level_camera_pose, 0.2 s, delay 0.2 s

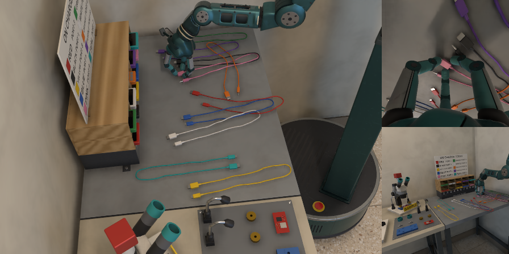R -101 1040 1082, -9 100 -2, 96 10 26, 23, tips 0 -19 153, 18 10 154, -17 10 154. Base. Camera 1058, -5 78 62, 100 6 0
R475760520491600498596510526023t500500500i500500500m500500500 B500500500

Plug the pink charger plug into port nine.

R475761520491600498596509526028t500501499i503501501m495502501
